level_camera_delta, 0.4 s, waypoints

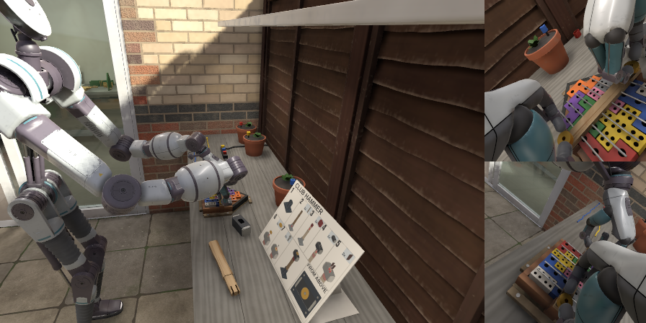R -83 744 1147, 0 100 0, -36 0 93, 8, tips 24 37 133, 27 76 135, 9 54 89. L -115 745 1319, 0 100 2, -99 0 12, 8, tips 25 -37 133, 26 -76 135, 9 -54 88. Base. Camera 1571, 1 42 91, 100 -2 0

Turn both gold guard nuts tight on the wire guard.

R502501497501592500492t500505499i500494498m500500495 L503501499499592501492t500496499i501505499m500500497 B500500500
